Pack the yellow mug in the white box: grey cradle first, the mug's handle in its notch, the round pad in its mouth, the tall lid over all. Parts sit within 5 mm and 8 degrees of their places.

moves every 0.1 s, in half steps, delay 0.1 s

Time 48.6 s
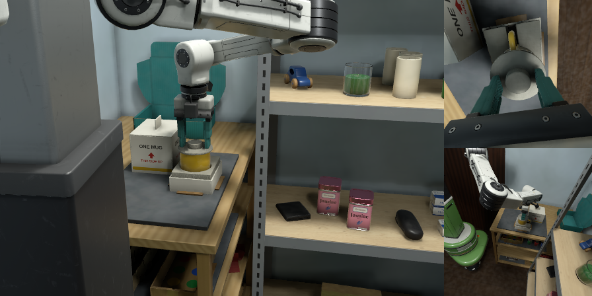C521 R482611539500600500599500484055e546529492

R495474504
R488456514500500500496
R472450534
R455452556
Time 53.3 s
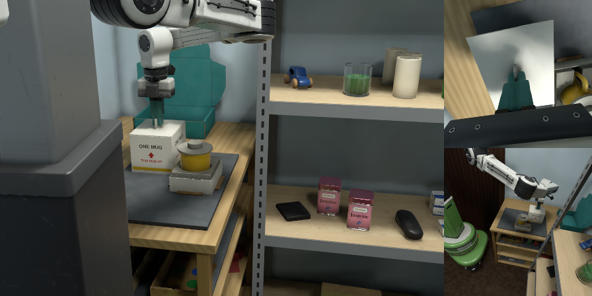C521 R454607575500600500598500483003e519530527

R501444498
R498428499e506468502
R498420499
R502416497
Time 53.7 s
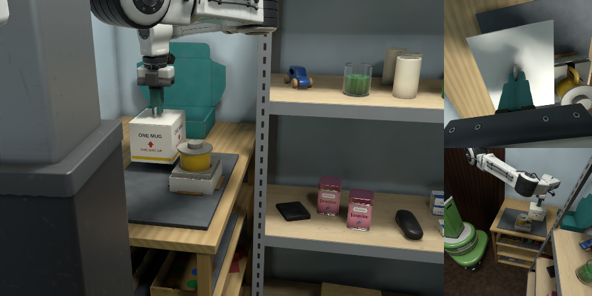C521 R454597574500600500598500482003e520524527

R508416491
R518418481
R532428464
R550446444
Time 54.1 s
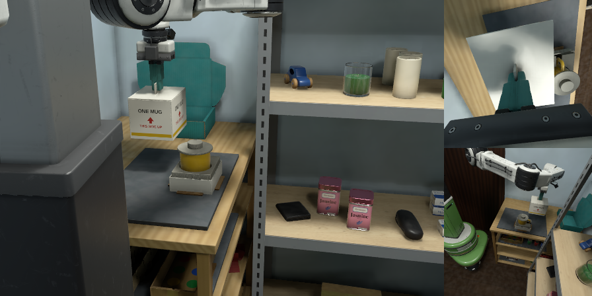C521 R456579572500600500598500483003e523514526

R563466429
R571484420
R572496418
R570504422
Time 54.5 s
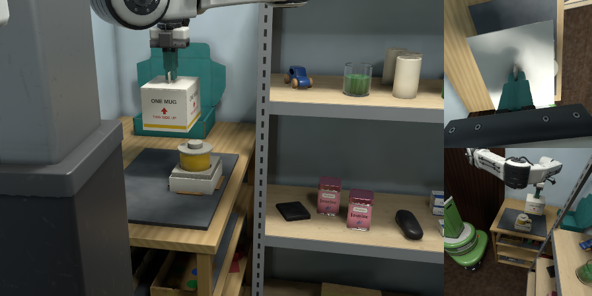C521 R468571558500600500598500483003e536509511

R561508430
R547514448e535516434
R530516467e520518456
R513510485e508508481
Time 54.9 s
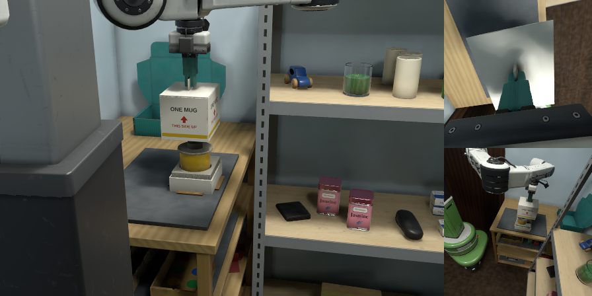C521 R481572544500600500598500483003e547510494

hold
hold
hold
R501518503500502500500
